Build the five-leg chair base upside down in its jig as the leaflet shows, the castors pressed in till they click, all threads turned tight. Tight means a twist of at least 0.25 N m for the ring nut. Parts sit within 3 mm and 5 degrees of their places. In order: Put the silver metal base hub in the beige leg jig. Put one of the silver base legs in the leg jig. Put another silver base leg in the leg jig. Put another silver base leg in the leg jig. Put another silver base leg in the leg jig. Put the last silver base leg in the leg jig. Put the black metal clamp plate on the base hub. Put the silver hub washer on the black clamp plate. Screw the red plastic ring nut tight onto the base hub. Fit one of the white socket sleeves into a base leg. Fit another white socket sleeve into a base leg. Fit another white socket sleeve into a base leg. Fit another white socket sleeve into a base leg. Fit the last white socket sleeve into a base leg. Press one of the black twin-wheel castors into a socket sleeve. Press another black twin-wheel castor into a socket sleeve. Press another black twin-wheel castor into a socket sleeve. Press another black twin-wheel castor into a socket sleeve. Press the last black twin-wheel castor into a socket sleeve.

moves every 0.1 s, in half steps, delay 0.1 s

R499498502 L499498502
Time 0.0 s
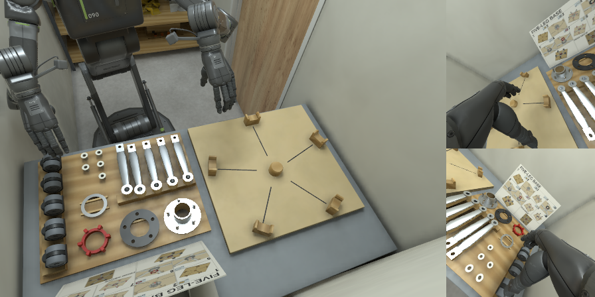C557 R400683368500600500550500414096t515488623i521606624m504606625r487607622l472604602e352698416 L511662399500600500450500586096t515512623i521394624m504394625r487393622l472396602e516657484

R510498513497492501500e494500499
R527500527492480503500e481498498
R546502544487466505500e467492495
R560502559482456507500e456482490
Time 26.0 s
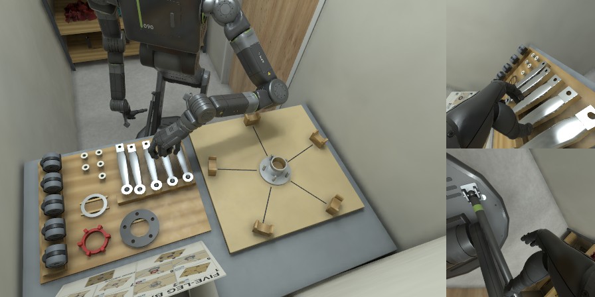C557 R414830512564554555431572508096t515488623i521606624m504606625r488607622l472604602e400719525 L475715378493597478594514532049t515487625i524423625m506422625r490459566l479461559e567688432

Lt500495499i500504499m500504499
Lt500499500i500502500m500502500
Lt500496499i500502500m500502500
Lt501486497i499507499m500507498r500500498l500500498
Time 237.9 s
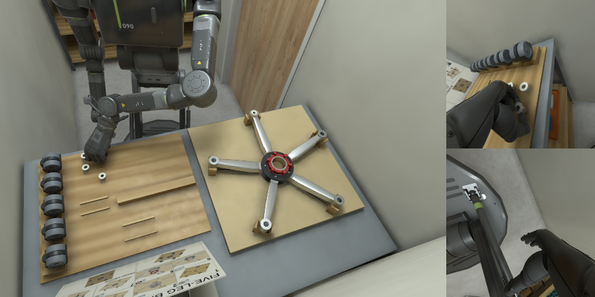C557 R393824490549554568431572492096t515488623i521606624m504606625r488607622l472604602e383713502 L413737384500600500551500586007t517470607i518440608m506457574r490460566l478461559e502665408

Lt500500499i500501499
Lt500499498i500503498m500500499r500500499
Lt501495497i501505497m500500497r500500497l501500497
Lt501493497i501507497m500500497
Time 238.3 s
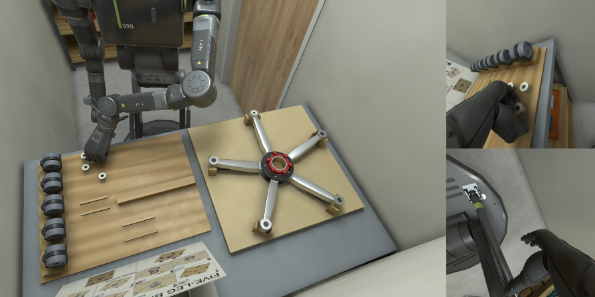C557 R393824490549554568431572492096t515488623i521606624m504606625r488607622l472604602e383713502 L413737384500600500551500586005t517469606i518442608m506457574r490460565l478461559e502665408

L502494501i501507496m500500497r500500497
L504486502t500494498i501509496m500500497r500500497l501500498
L504474500m500500497l501500498
L504462502i502509496m500500497r500500497l500500498e504474491
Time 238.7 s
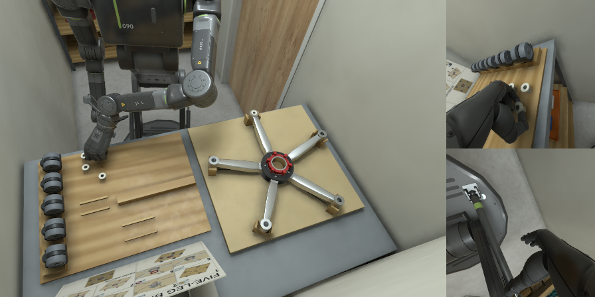C557 R393824490549554568431572492096t515488623i521606624m504606625r488607622l472604602e383713502 L413735384500600500551500586002t518467606i518442608m507457569r490460561l479461556e502664407

L513448501500494500500m500500497l500500498e511466490
L534434502501484498500m500500497r500499497l500500498e526464490
L563436506503472499500e549470493
L597454512503458499500m500499497r500499498l500499498e568480499
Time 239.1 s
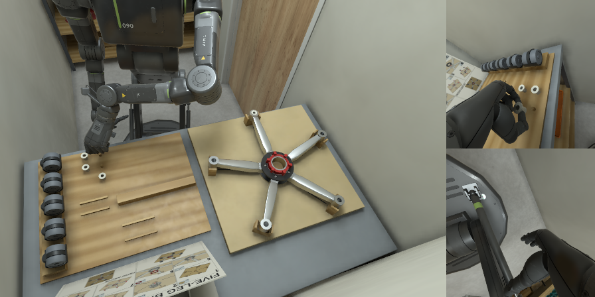C557 R393824490549554568432572492096t515488623i521606624m504606625r488607622l472604602e383713502 L420722385500600500541500591002t518467606i519442608m507457565r490459558l479461553e508656405

L618474514503450499500e575494509
L627482514503446497500e577500514
L627484514503444497500m500499499r499499499l500499499e577502518
L628486517503444497500e577500523
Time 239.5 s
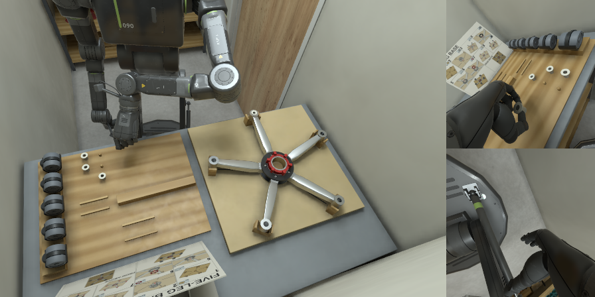C557 R393824491549554568431572492096t515488623i521606624m504606625r488607622l472604602e383713501 L442718388500600502509498600003t518467606i519442608m507456563r490459557l479460551e520655407

L628486517505444498500e579498528
L629486515504444500500r500498499l500499500e579498534
L629486515503442499500e581500540
L629488515503444497500e579498545
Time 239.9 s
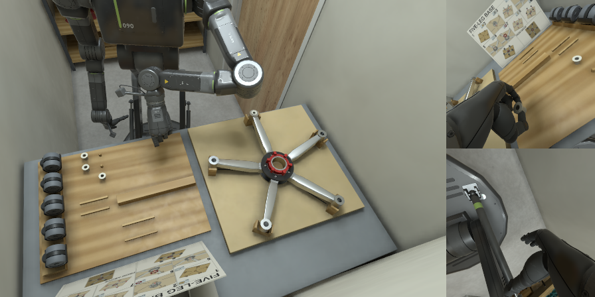C557 R393824490549554568431572492096t515488623i521606624m504606625r488607622l472604602e383713501 L469715392499600504468496595003t518467606i519442608m507455562r490457556l478458551e538655413

L626488516505444498500e581492550
L627488514504444500500e579488559
L627490514504444500500e579486565
L629490515504444500500e576480570
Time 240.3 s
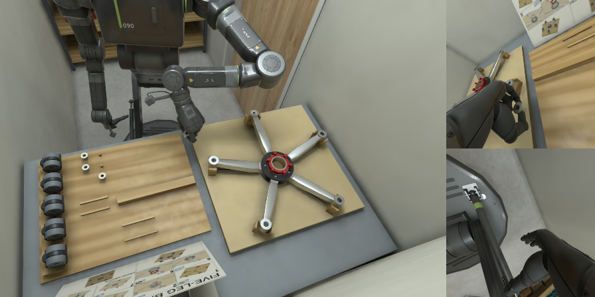C557 R393824491549554568431572492096t515488623i521606624m504606625r488607622l472604602e383713501 L499712397496600506429493570003t518467606i519442608m507455562r490457555l478458551e559653428

L624490515504444502500
L623488514502444501500
L626492516503444499500
L624492515502446501500
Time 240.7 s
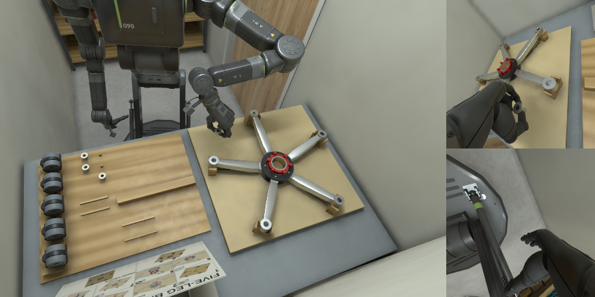C557 R393824491549554568431572492096t515488623i521606624m504606625r488607622l472604602e383713502 L523710400493600506409491540003t518467606i519442608m507455562r490457555l478458551e570650441

L626492516504444502500e542472579
L624492515504444502500e535470574
L624492515502444501500e527474568
L623494514500446500500e519482561
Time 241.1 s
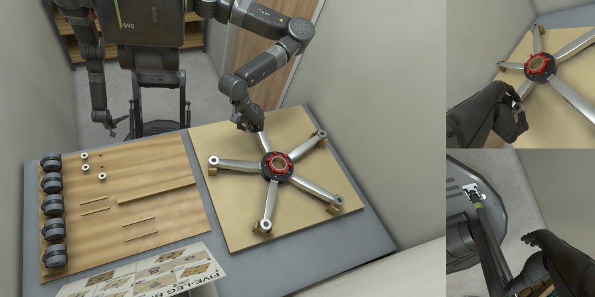C557 R393824491549554568431572492096t515488623i521606624m504606625r488607622l472604602e383713502 L553708405489599503401489495003t518467606i519442608m507455562r490457555l478458551e581643462

L623494514501446503500e514482552
L624496515501444503500t501494496
L622498516499446502500
L622498516500446500500
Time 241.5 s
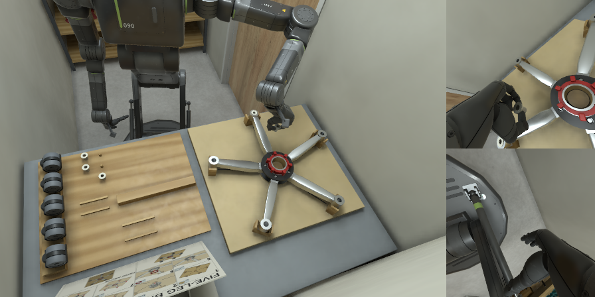C557 R393824491549554568431572492096t515488623i521606624m504606625r488607622l472604602e383713501 L580708408486599498411486456003t518467606i519442608m507455562r490457555l478458551e583640472

L622498516500446500500
L622500516499444502500
L618502514499446502500
L604506512500454500500
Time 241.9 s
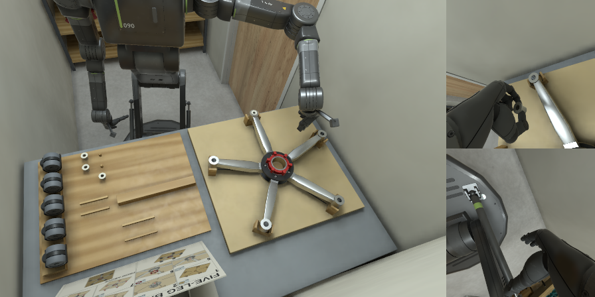C557 R393824491549554568431572492096t515488623i521606624m504606625r488607622l472604602e383713501 L606708412486599492437485424003t518467606i519442608m507455562r490457555l478458551e583640472

L585512511500462500500
L557516505498474499500
L531516503499484497500
L511508500
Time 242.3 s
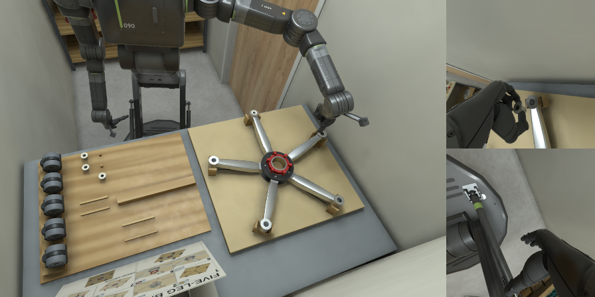C557 R393824491549554568431572492096t515488623i521606624m504606625r488607622l472604602e383713501 L620711414487598489453484413003t518467606i519442608m507455562r490457555l478458551e582642467

hold
hold
L499498497
hold
hold
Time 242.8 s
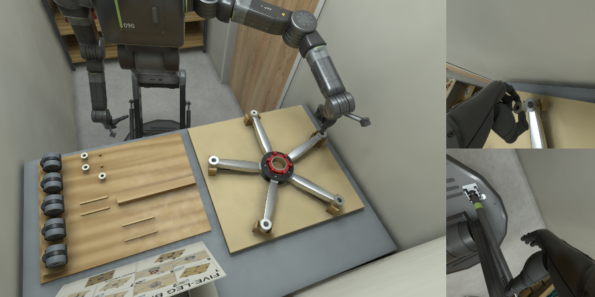C557 R393824491549554568431572492096t515488623i521606624m504606625r488607622l472604602e383713501 L621712414488599488455484412003t518467606i519442608m507455562r490457555l478458551e582643466

hold
hold
L494496498
L493496497
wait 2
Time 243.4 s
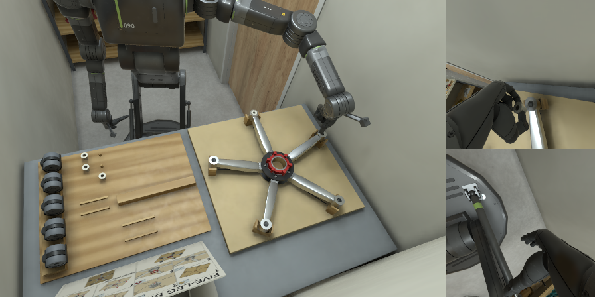C557 R393824491549554568431572492096t515488623i521606624m504606625r488607622l472604602e383713501 L620712414488599488454484412003t518467606i519442608m507455562r490457555l478458551e582643466

hold
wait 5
L511506500
L521514502498500499500
L518524504
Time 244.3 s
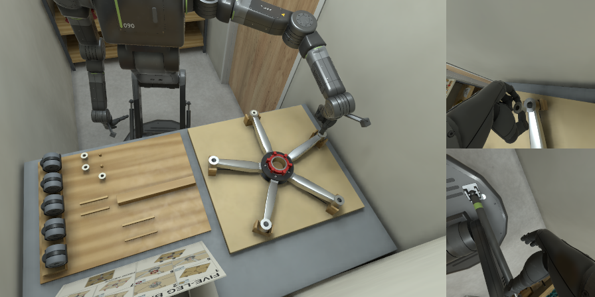C557 R393824491549554568431572492096t515488623i521606624m504606625r488607622l472604602e383713501 L622713414488599488455484412003t518467606i519442608m507455562r490457555l478458551e582643466

L508528501e498500490
L501522498e498500490
L499512497
L499506502
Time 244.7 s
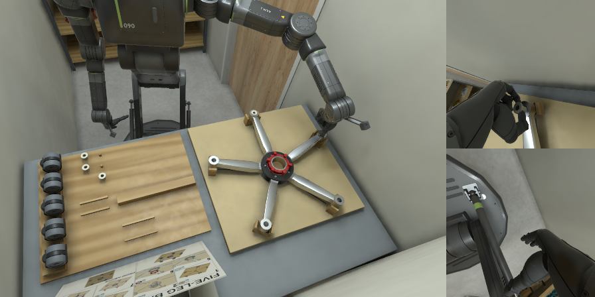C557 R393824490549554568431572492096t515488623i521606624m504606625r488607622l472604602e383713501 L624718415488599488454484413003t518467606i519442608m507455562r490457555l478458551e581644464

L500500504
L502500505
hold
L500498500511500494500
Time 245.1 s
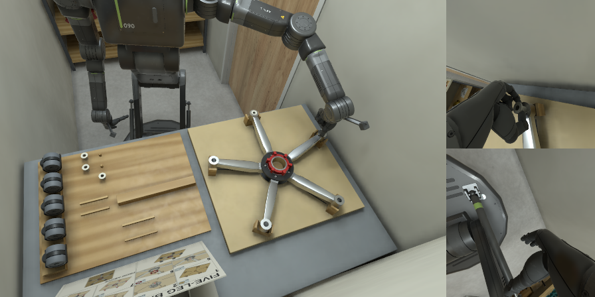C557 R393824491549554568431572492096t515488623i521606624m504606625r488607622l472604602e383713502 L624719415488598487454483413003t518467606i519442608m507455562r490457555l478458551e581644465

L499500497520500489500
L498502495525500487500
L496504494523500486500
L496502494515500491500
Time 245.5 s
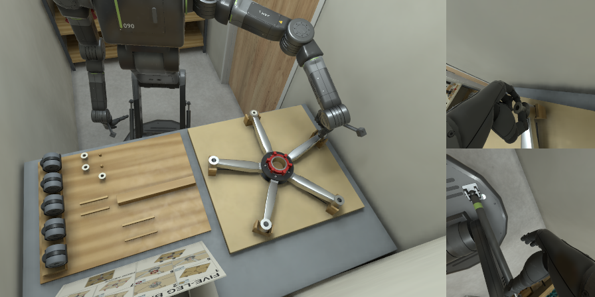C557 R393824491549554568431572492096t515488623i521606624m504606625r488607622l472604602e383713502 L624719415495600501454499411003t518467606i519442608m507455562r490457555l478458551e580646459

L497500497
hold
hold
Lt500497499i500504498
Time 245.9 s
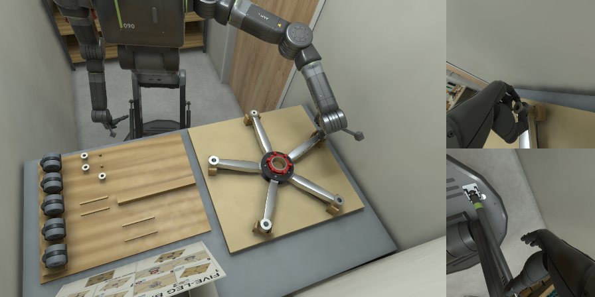C557 R393824491549554568431572492096t515488623i521606624m504606625r488607622l472604602e383713502 L624720415498600505454504411003t518467606i519442608m507455562r490457555l478458551e578647456

Lt499500500i500501500
Lt500501500i500499500
Lt500502500i500498500
Lt500503500i500498500
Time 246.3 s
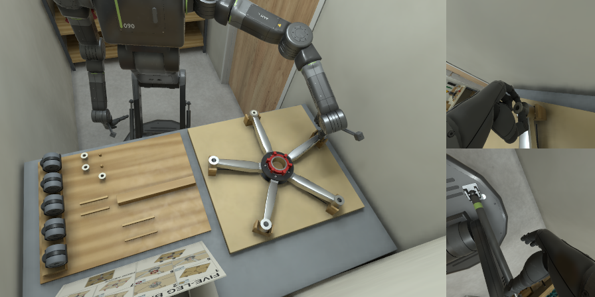C557 R393824491549554568431572492096t515488623i521606624m504606625r488607622l472604602e383713502 L624720415498600505454504411005t518468607i519440609m507455562r490457555l478458551e578647456

Lt500503500i500497500
Lt500508501i499491499m500501504r500502504l501502502
Lt499509501i498489499m500502507l500501503
Lt499505500m500502507r500502507l501502506
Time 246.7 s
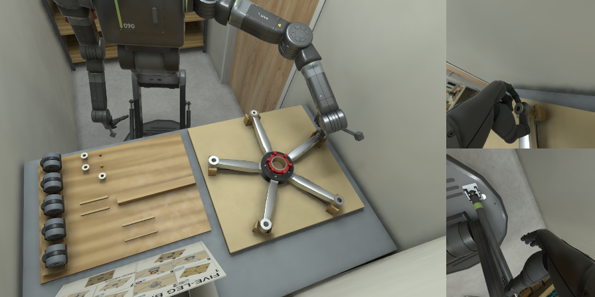C557 R393824491549554568431572492096t515488623i521606624m504606625r488607622l472604602e383713502 L624720415498600505454504411015t518474607i518434608m507456565r490458558l478459552e578647456

Lt499502499i499497500m500500506r500500504l500501504
Lm500500505r500500504
Ll500500502
Lr500500502
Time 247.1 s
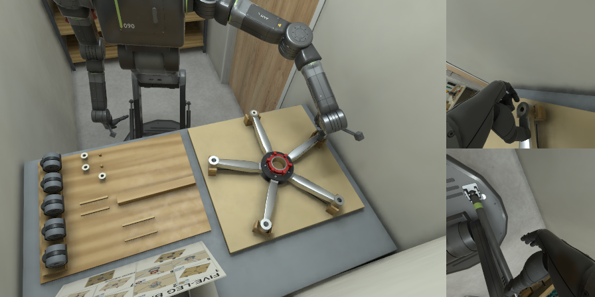C557 R393824491549554568431572492096t515488623i521606624m504606625r488607622l472604602e383713502 L624720415498600505454504411020t517478606i517429608m507457574r490459564l478460558e578647456

Lr500500502l501500502
hold
Lr500501501
hold
L497488497t500502500i500498500
L497468497
L482448490500506500500
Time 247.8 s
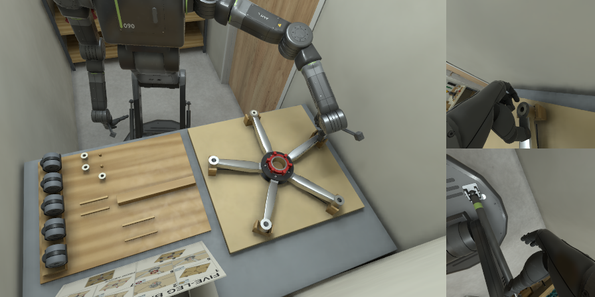C557 R393824491549554568431572492096t515488623i521606624m504606625r488607622l472604602e383713502 L624719415498600505454504412021t517478606i517428608m507457574r490460566l479460559e578647456

L458438477500516500500
L428446460500526500500
L404466445500534500500
L389482434500538500500
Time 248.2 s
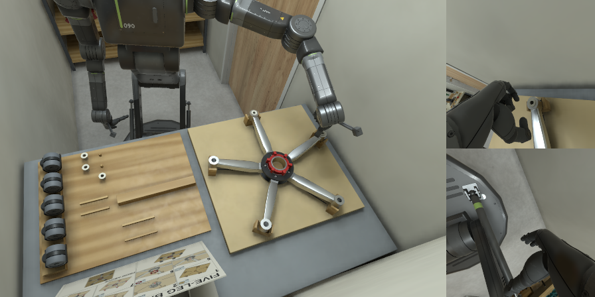C557 R393824491549554568431572492096t515488623i521606624m504606625r488607622l472604602e383713502 L614707409499600505442503419023t517480606i517427608m507457574r490460566l479460559e580642459

L385488433498540499500
L386490435498540499500e487498464
L385492434499542502500e482498455
L386492435499542502500e478504451
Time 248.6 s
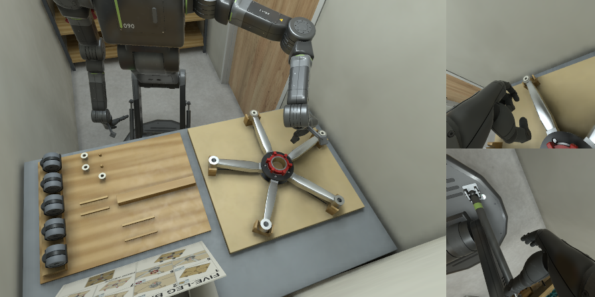C557 R393824490549554568431572492096t515488623i521606624m504606625r488607622l472604602e383713502 L590705395501600504420503440023t517480606i517427608m507457574r490460566l479460559e577642452

L386494435499540502500e473506447
L386498435499540502500e468506443
L385502434497542501500e462508438
L386506435497540501500e458510440
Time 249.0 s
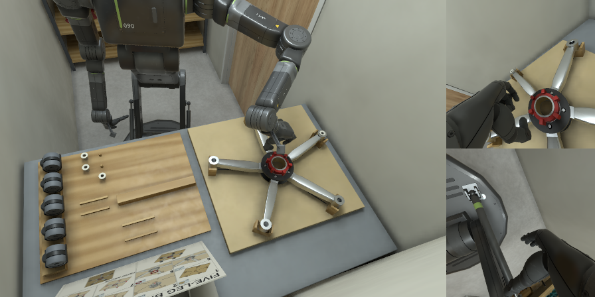C557 R393824490549554568431572492096t515488623i521606624m504606625r488607622l472604602e383713502 L565704381501600503406502467023t517480606i517427608m507457574r490460566l479460559e571644440

L387510438499540502500e451512437
L387518438499540502500e445514437
L388520436499540502500e441512440
L388524436499540502500e436512442
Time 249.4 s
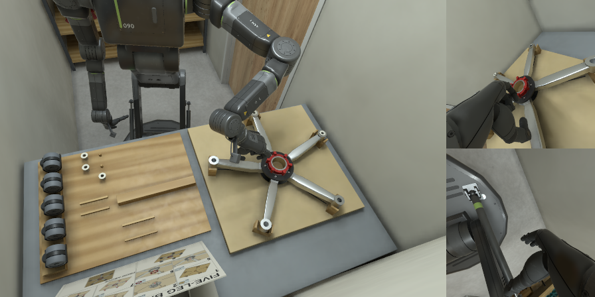C557 R393824491549554568431572492096t515488623i521606624m504606625r488607622l472604602e383713502 L542707368501600502400501496023t517480606i517427608m507457574r490460566l479460559e559646426

L387526438497540501500e434514447
L389530439497540501500e431516453
L391534439497540501500e426516455
L398534443499538502500
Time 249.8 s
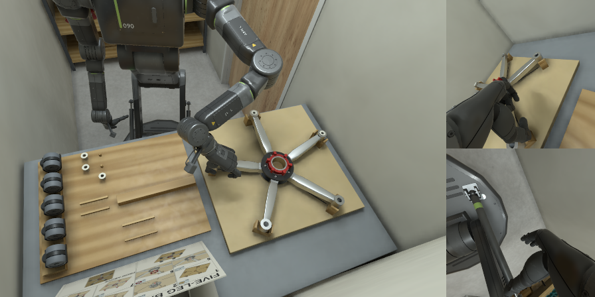C557 R393824491549554568431572492096t515488623i521606624m504606625r488607622l472604602e383713501 L518713354501600501403501526023t517480606i517427608m507457574r490460566l479460559e544650415

L408532447499534502500
L425526456497528501500
L444522469497520501500
L469512482499512502500
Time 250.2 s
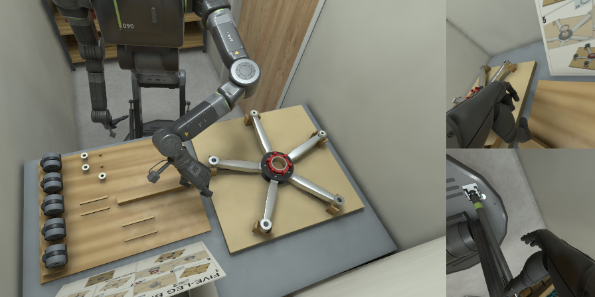C557 R393824490549554568431572492096t515488623i521606624m504606625r488607622l472604602e383713501 L499720344501600500412500548023t517480606i517427608m507457574r490460566l479460559e530653409

L490504493
L501500498
hold
hold
